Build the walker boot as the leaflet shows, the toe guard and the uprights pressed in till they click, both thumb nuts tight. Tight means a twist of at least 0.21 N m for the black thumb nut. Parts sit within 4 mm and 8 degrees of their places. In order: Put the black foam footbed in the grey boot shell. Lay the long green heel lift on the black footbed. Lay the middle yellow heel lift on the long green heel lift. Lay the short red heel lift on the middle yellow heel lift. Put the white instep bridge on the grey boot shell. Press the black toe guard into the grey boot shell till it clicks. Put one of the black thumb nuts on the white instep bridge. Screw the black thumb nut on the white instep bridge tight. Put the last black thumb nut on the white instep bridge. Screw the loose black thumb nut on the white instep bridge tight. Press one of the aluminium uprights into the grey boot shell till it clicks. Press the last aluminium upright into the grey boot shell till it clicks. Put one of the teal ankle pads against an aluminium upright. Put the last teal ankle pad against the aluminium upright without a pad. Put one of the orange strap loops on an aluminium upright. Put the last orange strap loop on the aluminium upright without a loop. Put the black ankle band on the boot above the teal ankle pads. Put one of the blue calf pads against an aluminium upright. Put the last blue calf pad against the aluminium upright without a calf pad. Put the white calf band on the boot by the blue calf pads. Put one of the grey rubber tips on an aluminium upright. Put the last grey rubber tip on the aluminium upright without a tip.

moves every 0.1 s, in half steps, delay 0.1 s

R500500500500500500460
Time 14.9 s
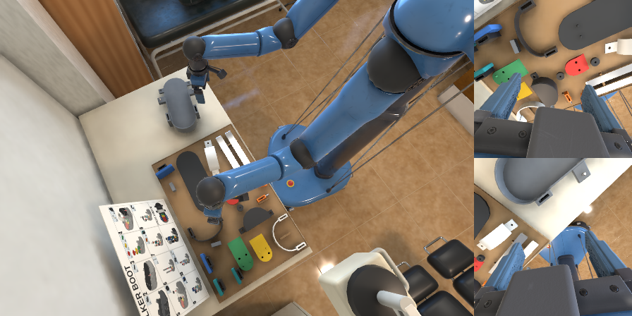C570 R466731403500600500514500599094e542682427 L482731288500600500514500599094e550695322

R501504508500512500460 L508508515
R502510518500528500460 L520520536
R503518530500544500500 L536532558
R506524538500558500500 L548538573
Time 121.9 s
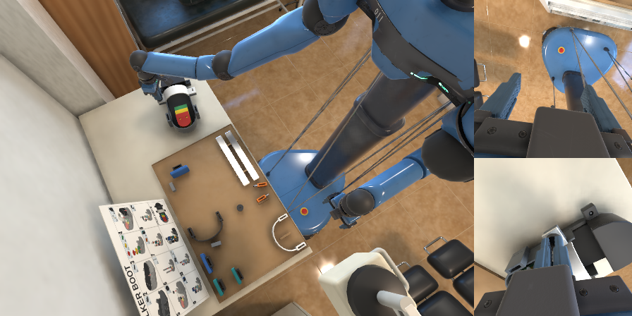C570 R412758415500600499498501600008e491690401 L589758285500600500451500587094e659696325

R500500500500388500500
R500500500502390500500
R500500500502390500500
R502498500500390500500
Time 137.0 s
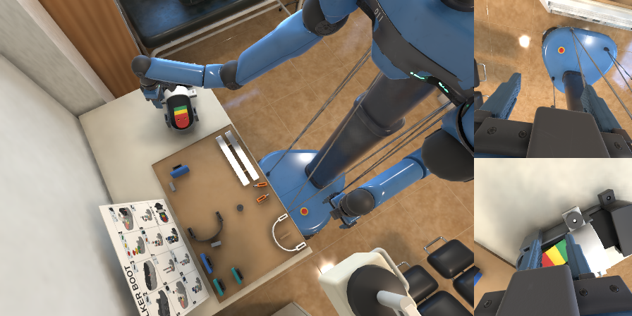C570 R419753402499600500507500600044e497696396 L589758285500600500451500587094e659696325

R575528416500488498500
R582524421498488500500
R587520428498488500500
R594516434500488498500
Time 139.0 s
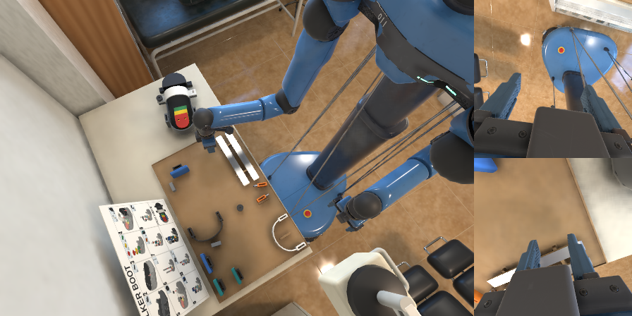C570 R471766355501600499478501598044e547717382 L596758281501600499446501584094e663696324

B491544559
B491546562
B491544561
B492539555
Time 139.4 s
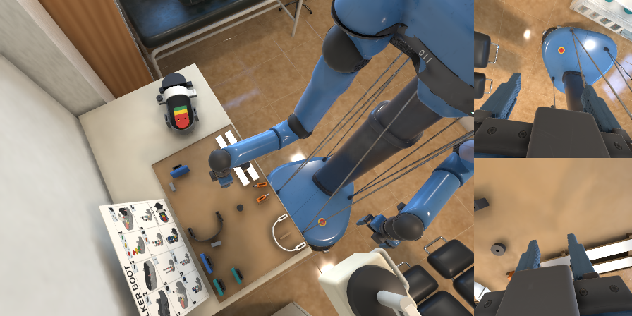C570 R488765316500600500461500592044e555717358 L624758266500600500432500573094e679696321

B493533546
B495524534
B498513520
hold
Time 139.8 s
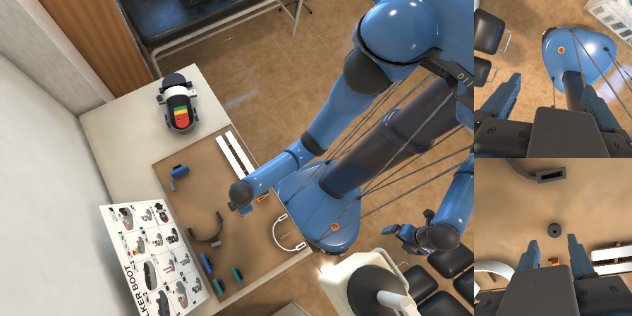C570 R502765293500600500449500586044e565717341 L644758260500600500423499564094e693696322

hold
hold
hold
hold
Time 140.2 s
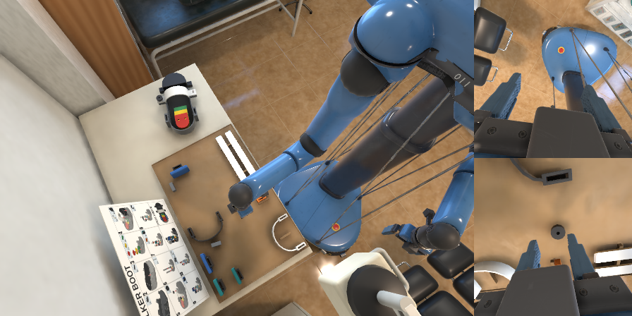C570 R501766293500600500449501586044e566717339 L643758261500600500423500563094e694696322

hold
hold
hold
hold
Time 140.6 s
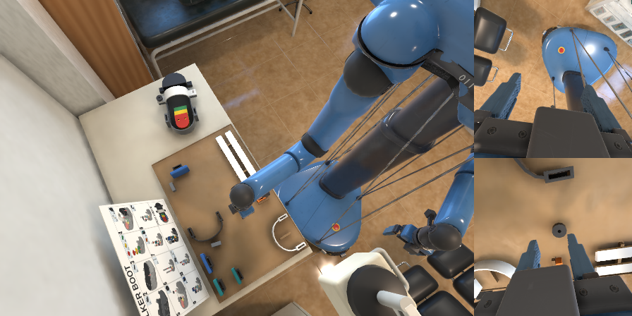C570 R502765292500600500449500586044e566717339 L644758260500600500423500563094e694696322

hold
R497510506
R495522513500502500500
R495536513
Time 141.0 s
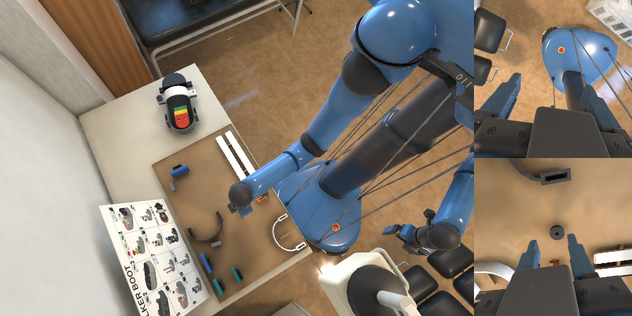C570 R501767293500600500449500586044e566717340 L643758260500600500423500563094e694696322

R495544511
R497542506
R498534500
R500520498
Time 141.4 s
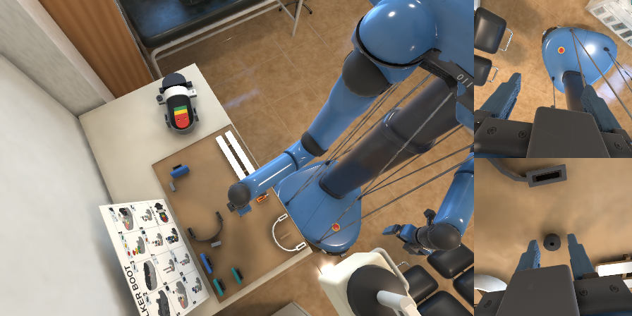C570 R501776295501600500450501587044e566717340 L643758260500600500423500563094e694696322

R502508500
hold
R500500500
R500500500500502500460
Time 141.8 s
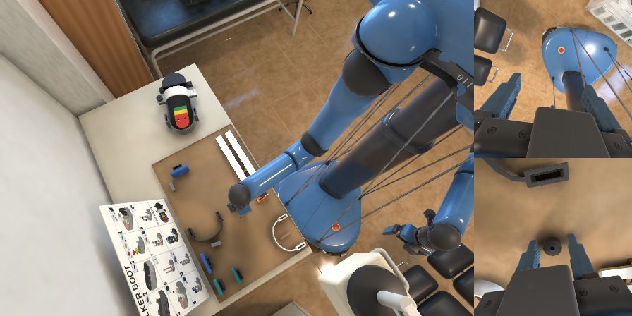C570 R501778295500600500450500587044e566717340 L643758260500600500423500563094e694696322

R500500500500502500460
R500500500500500500460
hold
R500498500500500500470
